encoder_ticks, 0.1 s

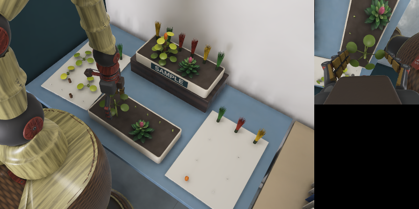R joints -8 7 52 112 -1 9 75, 374 48 154, -1 -1 -100, -91 -41 1, 114. Torso joints 381. Base. Camera -54 -436 1053, 48 32 -82, 58 -81 3
1958,2127,2638,3324,2035,2153,2902,114,381,0,0,2048

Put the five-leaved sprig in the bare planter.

1957,2181,2673,3283,2024,2100,2914,109,380,0,0,2048
